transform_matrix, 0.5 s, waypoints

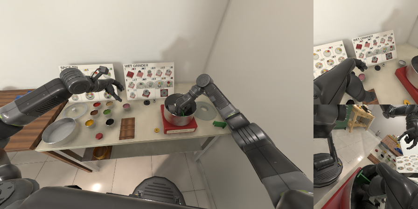R 478 -92 157, -8 0 -100, -40 91 3, 0, tips 16 39 124, 24 56 125, 7 51 125, -10 43 56, -22 42 51. L 476 259 282, 12 -46 -88, -97 -26 0, 72, tips 15 -3 124, 24 -90 125, 7 -90 125, -10 -40 66, -22 -39 59. Base. Head 7 47. Camera 72 11 662, 68 8 -73, 12 -99 0
right matrix: -0.912 -0.403 -0.076 0.478 -0.404 0.915 -0.004 -0.092 0.071 0.027 -0.997 0.157; gripper: 0.000; thumb: 0.016 0.039 0.124; index: 0.024 0.056 0.125; middle: 0.007 0.051 0.125; ring: -0.010 0.043 0.056; little: -0.022 0.042 0.051
left matrix: 0.227 -0.966 0.125 0.476 -0.852 -0.259 -0.455 0.259 0.472 -0.003 -0.882 0.282; gripper: 0.072; thumb: 0.015 -0.003 0.124; index: 0.024 -0.090 0.125; middle: 0.007 -0.090 0.125; ring: -0.010 -0.040 0.066; little: -0.022 -0.039 0.059
base: 0.000 0.000 0.000
head: 0.120 0.819

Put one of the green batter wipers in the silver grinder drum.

right matrix: -0.913 -0.403 -0.064 0.478 -0.404 0.915 0.004 -0.093 0.057 0.029 -0.998 0.147; thumb: 0.016 0.057 0.118; index: 0.022 0.049 0.122; middle: 0.005 0.037 0.117; ring: -0.010 0.044 0.055; little: -0.021 0.041 0.051
left matrix: 0.227 -0.966 0.124 0.476 -0.853 -0.259 -0.454 0.259 0.470 -0.003 -0.882 0.282; index: 0.023 -0.090 0.125; middle: 0.006 -0.091 0.125; little: -0.021 -0.039 0.059
